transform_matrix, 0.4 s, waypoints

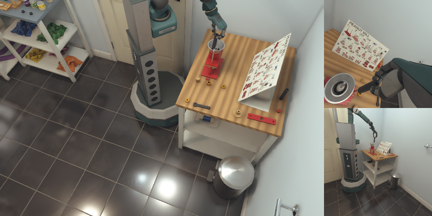R 245 -378 1122, -5 10 -99, 41 -90 -11, 13, tips 15 31 124, 24 59 125, 6 60 125. Base. Camera -406 -1247 2125, 16 49 -86, 92 -40 -6
matrix: 0.910 0.413 -0.050 0.245 0.416 -0.904 0.098 -0.378 -0.005 -0.110 -0.994 1.122; gripper: 0.013; thumb: 0.015 0.031 0.124; index: 0.024 0.059 0.125; middle: 0.006 0.060 0.125
base: 0.000 0.000 0.000

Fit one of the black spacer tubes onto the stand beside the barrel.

matrix: 0.901 0.431 -0.040 0.246 0.433 -0.900 0.048 -0.377 -0.015 -0.060 -0.998 1.104; gripper: 0.000; thumb: 0.017 0.048 0.118; index: 0.022 0.050 0.122; middle: 0.006 0.050 0.120
